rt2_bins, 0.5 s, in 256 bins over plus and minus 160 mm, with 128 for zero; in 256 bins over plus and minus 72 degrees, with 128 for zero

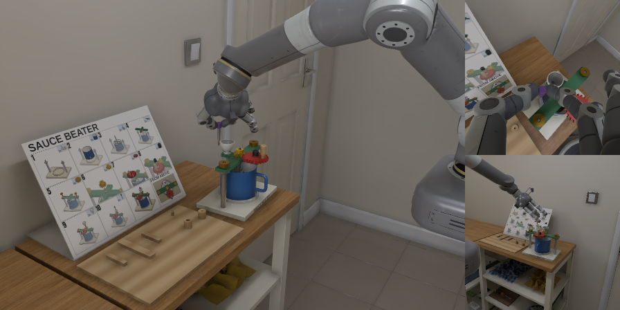R 715 85 261, 53 -47 -70, -61 -79 8, 9, tips 0 -17 176, 30 100 175, 0 15 178, -30 95 177. Camera -42 1059 669, 54 -75 -38, -80 -60 3

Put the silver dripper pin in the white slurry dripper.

0 139 83 127 127 129 134 255 128 128 128 128 128 128 128 128 128 128 128 128
